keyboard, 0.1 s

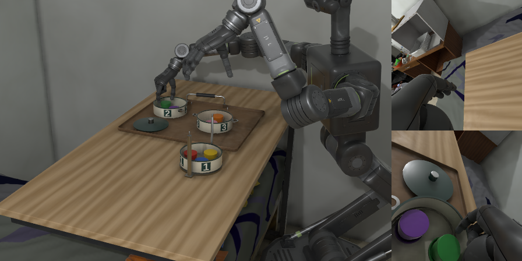R -131 774 2076, -2 100 0, -80 -1 -60, 35, tips 15 12 125, 15 80 126, 7 45 64, -9 41 57, -22 41 52. L 38 408 1293, 0 100 0, 100 0 8, 96, tips 15 12 123, 21 -106 124, 4 -106 125, -13 -107 122, -28 -104 102. Base. Camera 832, 0 41 91, 100 -1 0

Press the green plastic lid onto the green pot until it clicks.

R> middle 0 0 2 ring 0 0 1 little 0 0 2
